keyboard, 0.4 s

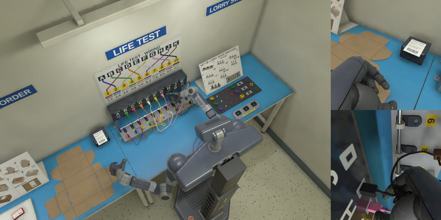R -61 1682 1223, -99 1 15, 0 100 -3, 13, tips 16 27 124, 15 66 125, 6 44 74, -10 40 67, -21 39 60. L -404 1679 647, 10 77 63, 99 0 -16, 12, tips 15 -28 125, 15 -66 125, 7 -43 74, -10 -40 66, -22 -40 59. Base. Camera 1855, -4 84 54, 100 5 0

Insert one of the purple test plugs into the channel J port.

R> d55 r4 s72 i1 q1 l1 x1
